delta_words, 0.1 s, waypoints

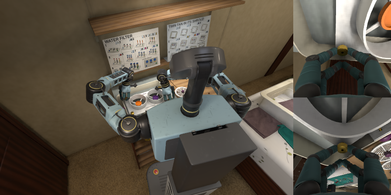R 137 756 698, 31 94 -14, 39 0 92, 16, tips 19 -15 130, 19 17 131, -19 5 127, -19 -4 127. L -221 757 736, -27 95 -14, 45 0 -89, 17, tips 18 17 130, 19 -16 130, -19 -5 127, -19 5 127. Base. Camera 828, -4 72 70, 100 6 0

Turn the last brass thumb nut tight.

R left 1 near 3 tipaway 1 cw 17 tipleft 1 close 15t500529483i498458471m500470477r500530476 L right 1 up 1 cw 1 close 16t500472484i500541472m500529478r500470477 B500500500
